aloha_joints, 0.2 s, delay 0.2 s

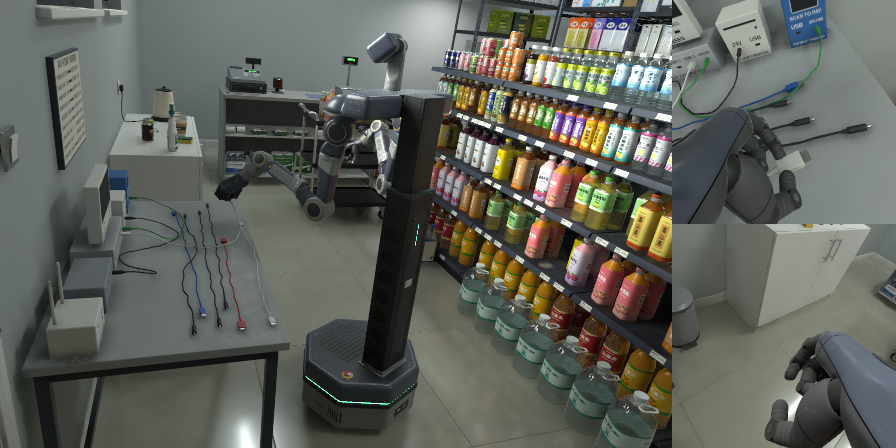R joints 23 18 9 112 31 -102 -11, 443 -273 157, 0 34 -94, 100 0 0, 13, tips 17 27 106, 17 67 108, 7 44 74, -10 40 66, -21 39 60. L joints 32 12 -19 99 -19 -75 67, 503 377 69, 35 -11 -93, -30 -95 0, 5, tips 19 -33 106, 18 -60 108, 7 -45 63, -10 -42 56, -22 -42 51. Torso joints 612. Base. Camera -1038 1483 752, 60 -71 -37, -73 -68 10
[0.564, 0.209, -0.333, 1.726, -0.333, -1.309, 1.162, 0.05, 0.019, -0.033, 0.106, 0.018, -0.060, 0.108, 0.007, -0.045, 0.063, -0.010, -0.042, 0.056, -0.022, -0.042, 0.051, 0.396, 0.308, 0.160, 1.961, 0.547, -1.784, -0.190, 0.13, 0.017, 0.027, 0.106, 0.017, 0.067, 0.108, 0.007, 0.044, 0.074, -0.010, 0.040, 0.066, -0.021, 0.039, 0.060, 0.612, 0.000, 0.000, 0.000]

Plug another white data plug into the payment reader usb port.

[0.563, 0.217, -0.333, 1.711, -0.331, -1.305, 1.165, 0.00, 0.019, -0.040, 0.103, 0.019, -0.051, 0.103, 0.007, -0.045, 0.063, -0.010, -0.042, 0.056, -0.021, -0.041, 0.051, 0.391, 0.312, 0.156, 1.953, 0.540, -1.778, -0.187, 0.14, 0.017, 0.027, 0.106, 0.017, 0.067, 0.107, 0.007, 0.044, 0.073, -0.010, 0.040, 0.066, -0.021, 0.040, 0.060, 0.612, 0.021, 0.011, 0.000]
